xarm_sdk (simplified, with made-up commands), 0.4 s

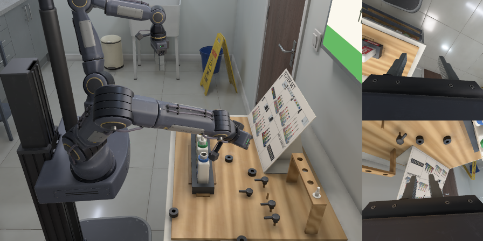R 579 -204 226, 50 52 -70, -72 69 1, 25. L 320 328 295, 0 0 -100, -23 97 0, 67. Base. Camera 292 -1119 907, 7 84 -53, 100 -9 0
right.set_servo_cartesian([578.5, -203.6, 225.6, 179.5, 45.9, -134.4])
right.set_gripper_position(197)
left.set_servo_cartesian([319.7, 328.0, 294.7, -179.9, -0.1, -167.0])
left.set_gripper_position(521)
base.move(0.0, 0.0, 0.0)

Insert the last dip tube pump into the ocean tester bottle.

right.set_servo_cartesian([656.7, -279.6, 224.0, 179.8, 46.0, -149.2])
left.set_servo_cartesian([319.8, 328.1, 294.6, -179.9, -0.1, -167.0])
